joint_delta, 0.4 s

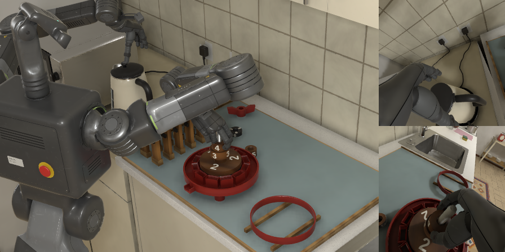R joints 125 52 -133 131 -94 104 8, 331 -344 155, 24 -10 -96, -39 -92 0, 43, tips 15 17 125, 24 74 125, 6 75 126, -10 43 56, -22 42 51. L joints 102 24 -82 93 67 -89 68, 530 49 288, 0 0 -100, -100 0 0, 96, tips 15 12 123, 21 -106 124, 4 -106 125, -13 -107 122, -28 -104 102. Torso joints 377. Base. Camera -1056 -1019 1186, 74 41 -53, 45 -89 -7

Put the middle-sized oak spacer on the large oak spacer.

R500500500500500499500508t500495500i500506500m500506500r500500500l501499501 B500500500
